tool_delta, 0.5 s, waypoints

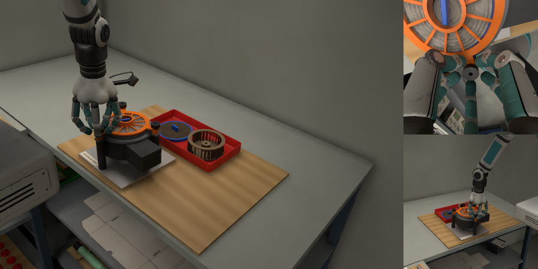R -232 500 793, 0 100 0, -42 0 -91, 33, tips 0 -24 146, 23 -7 146, 14 20 147, -14 20 146, -24 -8 147. Base. Camera 652, 4 53 84, 100 -7 0

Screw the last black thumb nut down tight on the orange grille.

R501500500501500520474t500507499i492502498m495493498r505493498l508503498 B500500500
